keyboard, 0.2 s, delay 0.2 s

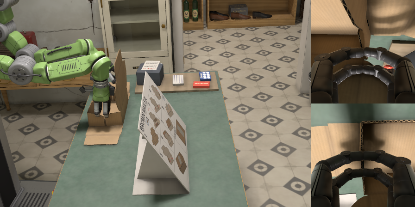R -281 893 1529, -7 100 7, 5 -7 100, 0, tips 19 -5 128, 18 5 129, -18 5 129, -18 -6 129. L -218 875 1747, 63 73 -27, 25 13 96, 0, tips 19 7 130, 18 -5 128, -18 -6 129, -18 6 129. Base. Camera 949, -3 49 87, 100 6 0

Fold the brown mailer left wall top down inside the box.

L> a6 r12 w12 k1 j4 z47 thumb 0 5 1 index 0 -4 0 ring 0 3 0
